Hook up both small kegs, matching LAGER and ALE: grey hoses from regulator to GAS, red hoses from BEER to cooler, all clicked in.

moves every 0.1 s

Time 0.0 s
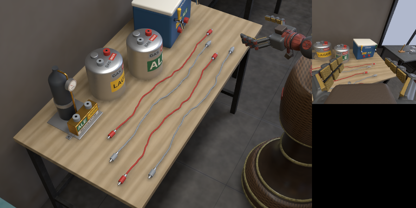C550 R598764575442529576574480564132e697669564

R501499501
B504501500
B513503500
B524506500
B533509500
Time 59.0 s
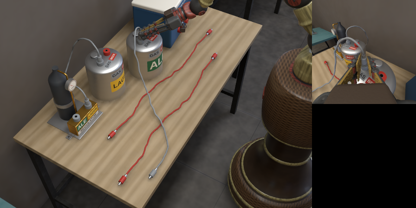C550 R483802613410542484482500598019e597685596

hold
hold
hold
hold
R502506499500500498500
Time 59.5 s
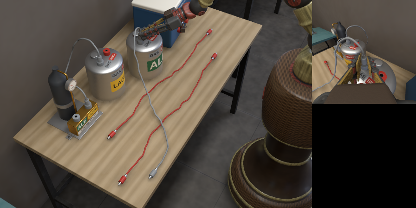C550 R483802613411542484482500598019e596686596

R503511499500500497500
R503516499500500496500
R504521499499500494500
R504525499499500493500
R505526498500500493500
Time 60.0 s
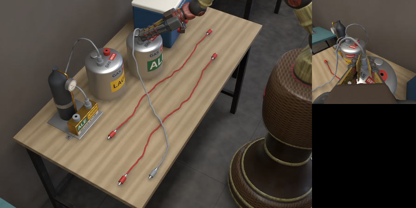C550 R483804613411542483482501598019e595687597

R505527498
hold
R505525498500500492500
hold
hold
hold
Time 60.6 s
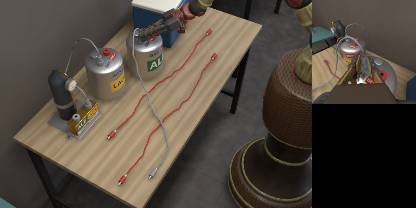C550 R483804613411543483482501598019e594688597

R504518498500500495500
R503511499500500497500
R502503499500500499500
R501497500500500501500
R500495500
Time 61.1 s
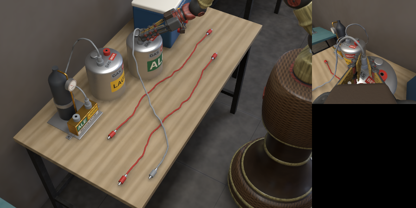C550 R483804613411542483482501598019e595687597

hold
hold
R503497499500500500500
hold
hold
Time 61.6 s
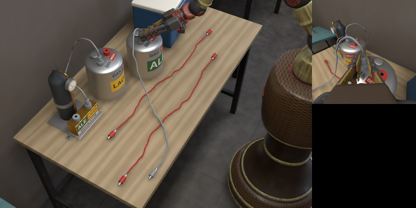C550 R483804613411543483482501598019e596686597

hold
R502497499
hold
hold
hold
R502497499500500500520
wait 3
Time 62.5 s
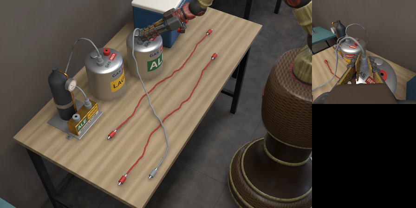C550 R483804613411543483482501598026e596686597

hold
hold
hold
R501499500
R503498500
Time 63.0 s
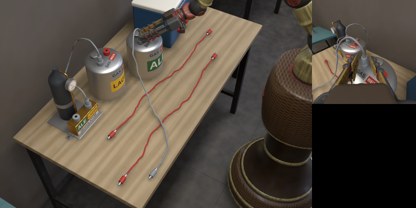C550 R483804613411543483482501598039e596686597

R509494502500500501500
R517488502
R529483501500500501500
R536484494499501500500
R532492476495503496500
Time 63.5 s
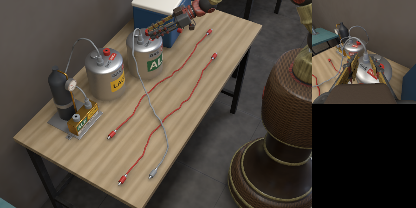C550 R495798612411542484483502599039e603680596

R522502456490506491500
R509510444486510488500
R502514442483513486500
R499515443482515486500
R500514444483516486500
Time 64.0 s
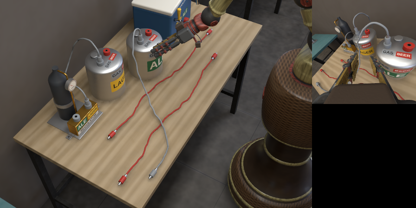C550 R499805584419557489508530595039e605674579

R501514444483516487500
R501514443483517487500
R500514444482517488500
R500514445483517488500
R500514447483517488500
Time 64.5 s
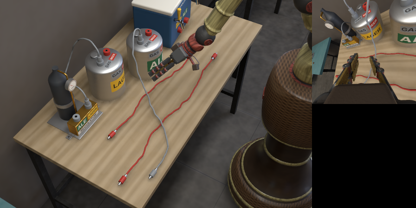C550 R498813555431572493544550575039e602673561

R500513447483517488500
R500512449483518489500
R501512450483518489500
R501512450484518489500
R500512451484518489500
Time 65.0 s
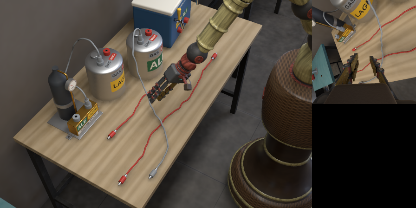C550 R498820529445583491575554539039e598677547

R500511452484518489500
R501511453484519489500
R501510452484518488500
R501509452484518488500
R500508454484518488500
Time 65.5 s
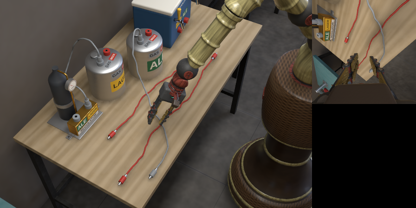C550 R498827504459590483591541497039e592684537

R500509456484518488500
R500509457483518487500
R500510457483518487500
R500512457484517486500
R500516457485515486500
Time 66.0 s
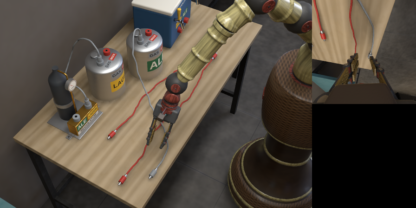C550 R498834481474592469591512460039e585693529

R498523462489511489500
R498528470493506493500
R498526481
R499519492498501500500
R499509499
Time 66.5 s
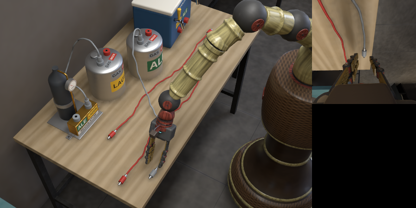C550 R496847469480591463588500452039e578706522

hold
hold
hold
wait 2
R502498502
hold
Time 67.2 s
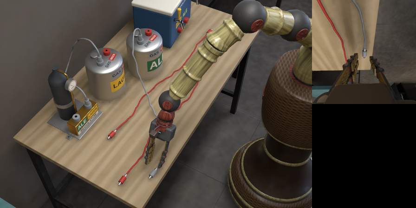C550 R496847469480591463588500452039e578707522

R502497502
hold
hold
R501499501500500500492
R501503500500501500500
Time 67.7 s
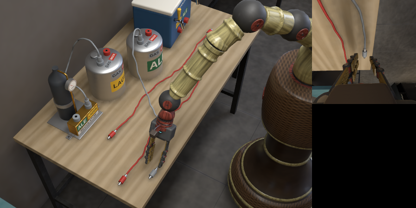C550 R496847470480591463588500452039e578707522

R501509499500503500500
R502514497500504500500
R502517497500504501500
R501516497
R500513498500502500500
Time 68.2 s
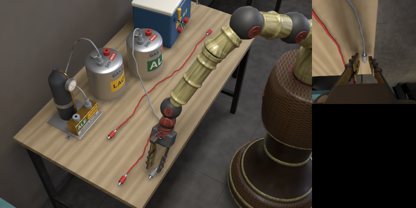C550 R496855468477591464585500447031e576711520

R500510498
R501509499
R501504500
R501500501
hold
hold
